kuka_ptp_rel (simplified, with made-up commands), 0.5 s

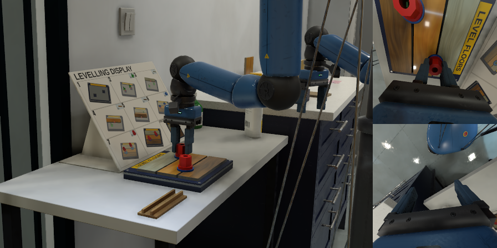R joints 5 -23 136 0 -113 -5, 279 -233 1025, 0 0 -100, 0 100 0, 94. L joints 3 -11 111 0 -100 -69, 366 234 939, 0 0 -100, 91 42 0, 30. Torso joints 845. Base. Camera -646 1050 1290, 76 -62 -21, -63 -78 2

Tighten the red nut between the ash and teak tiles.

L: PTP_REL {A1 0.00, A2 0.01, A3 -0.02, A4 -0.01, A5 -0.03, A6 0.35}
L: GRIP(41.6)
